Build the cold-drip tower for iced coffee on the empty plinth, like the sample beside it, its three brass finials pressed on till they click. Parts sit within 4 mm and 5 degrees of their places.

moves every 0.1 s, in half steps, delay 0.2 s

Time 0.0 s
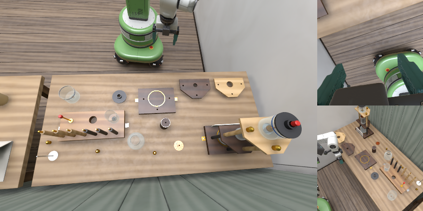C571 R516652388500600500400500508094e553604461

hold
B503501500
B510504500
B518508500
B526512501
B533514501
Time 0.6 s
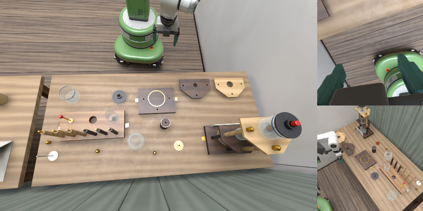C571 R517652385500600500400500508094e554604460

B537516501
B538516501
B536516501
B532514500
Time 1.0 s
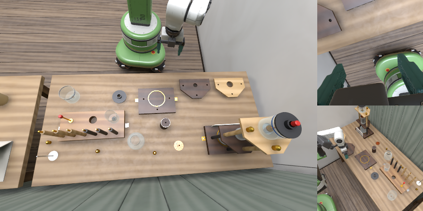C571 R523652370500600500400500507094e559604446

B526511500
B518508500
B509504500
hold
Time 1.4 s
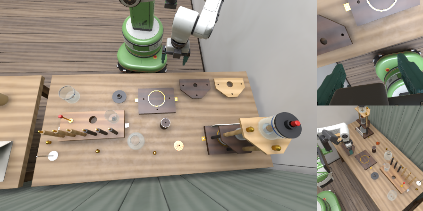C571 R527652357500600500400500507094e564604431

hold
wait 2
R500496500
R500486500e500488500
R500474500e500474500
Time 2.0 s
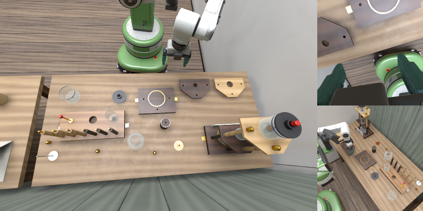C571 R528652356500600500400500507094e565604429

R500464500e500464500
R500458500e500460500
R498450501e500456500
R498450501e500454500
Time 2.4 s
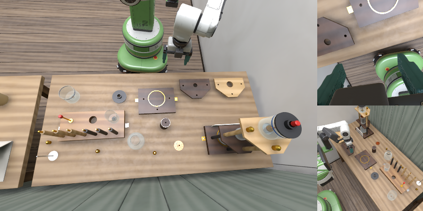C571 R528647356500600500400500507094e565599429

R500452500e500454500
R500454500e500454500
R500456500e500454500
R500456500e500456500
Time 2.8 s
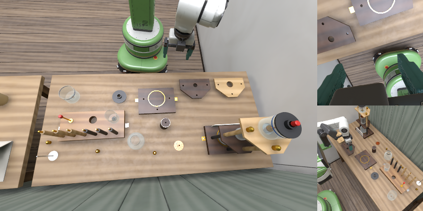C571 R528636356500600500400500507094e565587429

R500456500e500458500
R500458500e500460500
R500460500e500460500
R500460500e500460500
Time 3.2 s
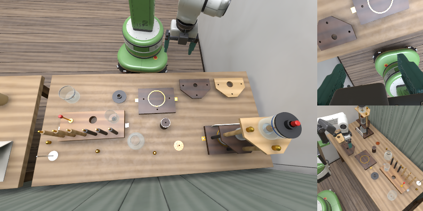C571 R528628356500600500400500507094e565580429

R500460500e500460500
R500460500e500460500
R500460500e500460500
R500462500e500462500
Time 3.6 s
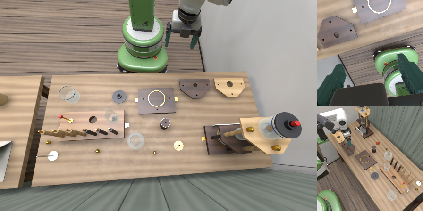C571 R528619356500600500400500507094e565572429

R498462501e500464500
R498464501e500464500
R500462500e500464500
R501466502e500466500
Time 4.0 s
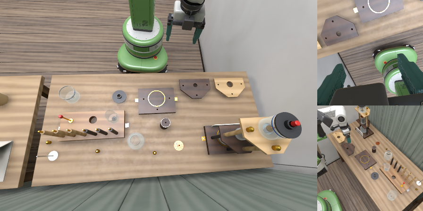C571 R528611356500600500400500507094e565564429

R501470502e501466502
R500480500e501472502
hold
hold
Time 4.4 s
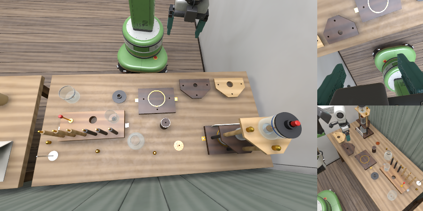C571 R528604356500600500400500507094e565556429

hold
hold
hold
hold
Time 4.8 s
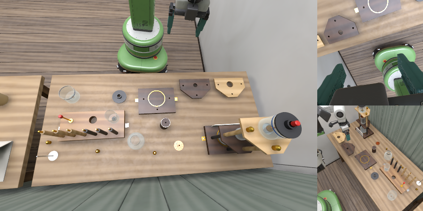C571 R528603356500600500400500507094e565555429

Re503520493
Re505538490
Re505544490
R502502492497500499500e502540484
R507508470490500495500e501542480
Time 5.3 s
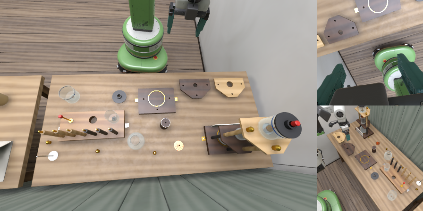C571 R528603356500600500400500507094e565558428

R511518443481500489500e501550468
R516528418471500485500
R520532402466500484500e494546461
R521536396465500482500
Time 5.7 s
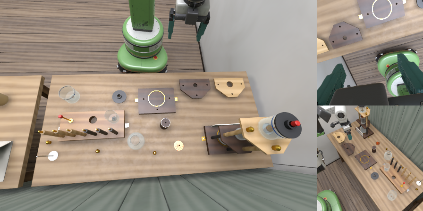C571 R529605350504600493400504507094e566568424

R520532394463500483500
R520530394462500482500
R521532396462500482500
R518532395464500481500
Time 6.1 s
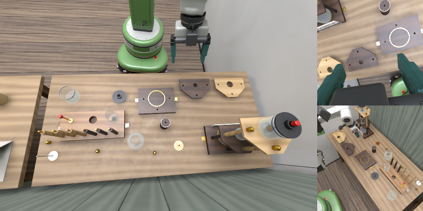C571 R533612328515594469402517504094e565577416

R521530396463500483500
R519528397463500483500
R517526405466500484500
R513522425471500485500
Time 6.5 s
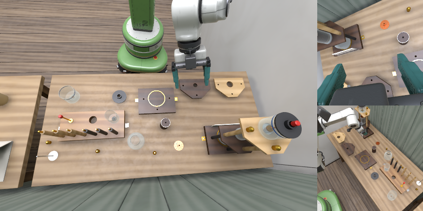C571 R537619307526580447405530498094e562586409

R510514449479500490500
R505506475
R502502492496502498500
hold
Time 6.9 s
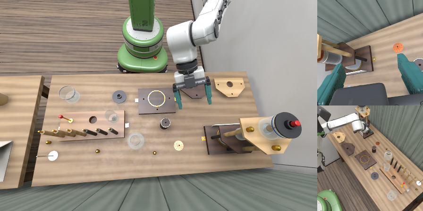C571 R541624291533566432408538491094e559594404

hold
hold
R500498500e490528499
Re477562498
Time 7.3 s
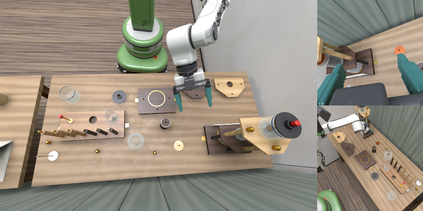C571 R541624289533564431408538491094e559595404

Re467582497
Re461582494
Re455580493
Re450576489
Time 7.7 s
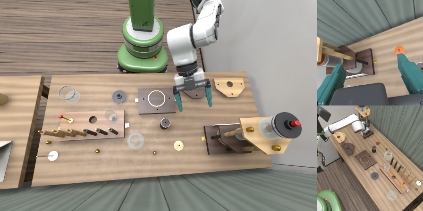C571 R541624289533564431408538492094e555605404

Re446572487
Re445566485
Re443562482
Re442556480
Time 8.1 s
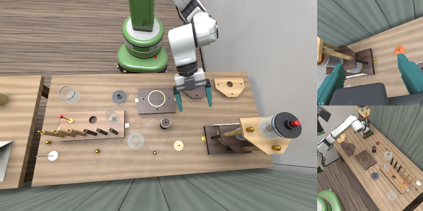C571 R541624289533564431408538492094e545621402

R500498500e442550480
Re442544480
Re442538480
Re442534480
